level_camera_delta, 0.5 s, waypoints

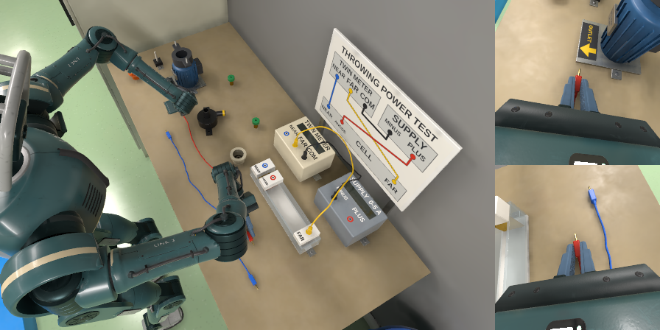R -8 1004 362, 33 71 -62, -89 1 -46, 11. L -284 1002 893, -32 71 62, 89 1 45, 11. Base. Camera 1031, -1 85 52, 100 1 0

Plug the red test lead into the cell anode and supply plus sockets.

R508322497544519501489 L525326462473482467489 B500500500
